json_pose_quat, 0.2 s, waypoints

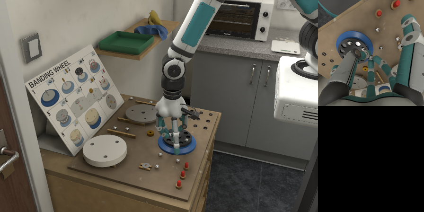R 475 165 947, 0 0 -100, 98 20 0, 12, tips 0 -13 147, 97 -31 140, 8 11 146, -9 12 147, -99 -32 140. Base. Camera 231 990 1562, 28 -81 -51, -94 -34 2
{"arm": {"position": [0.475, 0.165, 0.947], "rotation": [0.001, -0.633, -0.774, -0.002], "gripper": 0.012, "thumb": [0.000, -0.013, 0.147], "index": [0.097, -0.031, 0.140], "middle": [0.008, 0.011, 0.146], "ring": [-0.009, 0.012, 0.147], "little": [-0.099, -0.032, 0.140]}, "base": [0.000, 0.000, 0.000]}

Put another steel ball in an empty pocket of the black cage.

{"arm": {"position": [0.492, 0.121, 0.944], "rotation": [-0.002, -0.634, -0.774, 0.000], "gripper": 0.000, "thumb": [0.000, -0.008, 0.144], "middle": [0.007, 0.009, 0.145], "ring": [-0.006, 0.009, 0.145]}}
